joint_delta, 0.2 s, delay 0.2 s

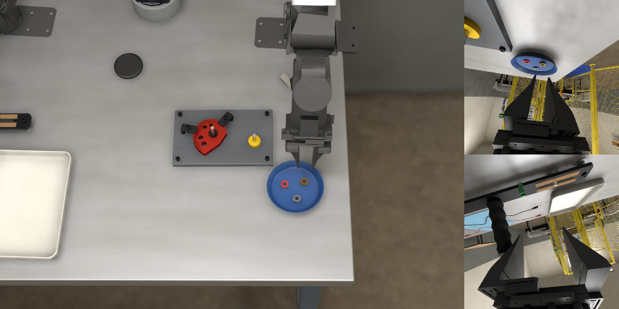R joints -20 -49 148 32 64 -13, 289 -316 115, 79 17 -59, -13 99 10, 75. L joints -2 -21 146 13 90 -1, 352 310 51, 67 2 -74, -3 100 0, 22. Camera 897 286 1273, -41 -8 -91, -9 100 -5

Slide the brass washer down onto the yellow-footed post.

L500525505471500503500
